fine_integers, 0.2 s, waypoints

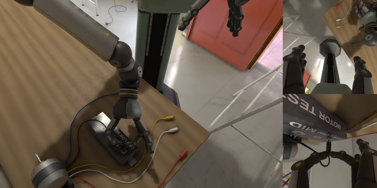R 643 -195 75, 84 -8 -53, 4 100 -9, 5, tips 0 -15 131, 23 77 145, 0 8 131, -23 78 145. L 409 43 346, 0 0 -100, 0 -100 0, 126, tips 0 76 145, 23 -74 147, 0 -74 147, -23 -74 147. Base. Camera 878 -200 634, -61 10 -78, 7 100 7
64293,-19466,7475,-81,21332,-1159,537,0,-1493,13139,2303,7746,14509,0,814,13143,-2303,7800,14505,40854,4310,34602,-31403,-15,26,12610,0,7574,14486,2303,-7402,14656,0,-7403,14656,-2303,-7403,14656,0,0,0

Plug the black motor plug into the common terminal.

64281,-19471,7302,-88,21359,-1148,0,0,458,11688,2303,7774,14490,0,-1835,11092,-2303,7786,14516,40878,4312,34590,-31405,-14,51,12610,0,7574,14486,2303,-7402,14656,0,-7403,14656,-2303,-7403,14656,17,5,6
